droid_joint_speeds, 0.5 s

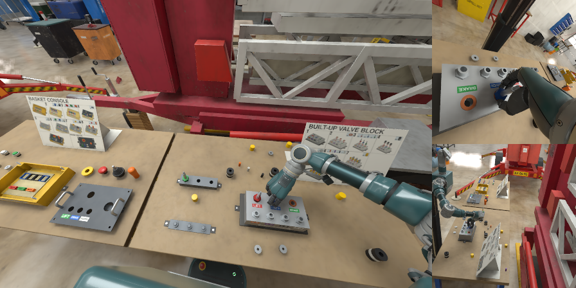R joints 67 53 -92 93 112 -83 -112, 395 -190 87, -3 1 -100, -82 57 4, 21, tips 12 29 123, 24 65 125, 6 64 124, -10 41 58, -21 40 53. Torso joints 830. Base. Camera 131 11 698, 64 13 -76, 19 -98 0

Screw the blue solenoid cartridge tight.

[-0.23, 0.57, 0.04, 0.52, -0.14, 1.33, 1.50, 0.94, 0.002, -0.017, 0.008, 0.002, 0.008, 0.004, 0.000, 0.008, 0.005, -0.001, 0.002, -0.002, -0.001, 0.002, -0.002, 0.002, 0.000, 0.000, 0.000]
